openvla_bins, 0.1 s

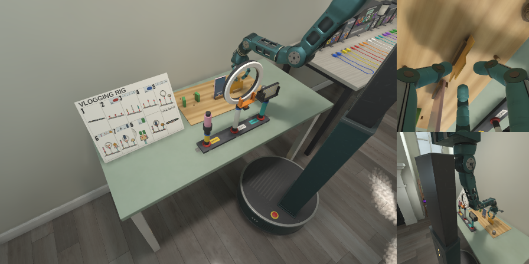R 236 -326 1254, 4 71 70, 46 61 -65, 36, tips 0 -26 152, 23 13 152, -23 13 152. Base. Camera 846, 0 -65 -76

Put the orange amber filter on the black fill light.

128 131 132 128 127 127 63 128 128 128 128 128 128 128 128 128 128 128 128
